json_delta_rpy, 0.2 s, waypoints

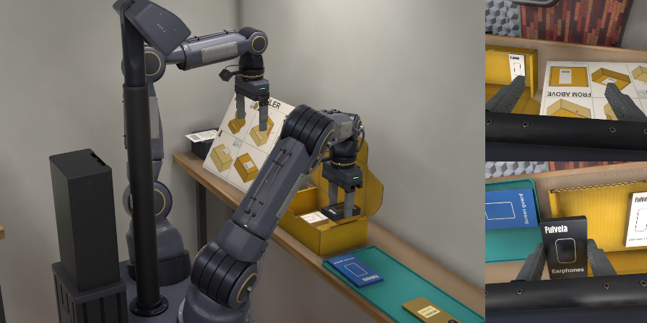R 507 -9 115, 0 -1 -100, 2 100 -1, 54. L 426 303 277, 0 0 -100, 0 100 0, 110. Base. Camera -553 -1352 939, 46 80 -38, 87 -50 -1

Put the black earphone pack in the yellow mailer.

{"right": {"position": {"x": 3.5, "y": 46.1, "z": -1.7}, "rotation": {"roll": 0.3, "pitch": -0.2, "yaw": 0.0}, "grip": 0.40}, "left": {"position": {"x": -0.2, "y": 0.2, "z": 0.1}}, "base": {"forward": 0.0, "left": -0.2, "turn_left": 0.0}}
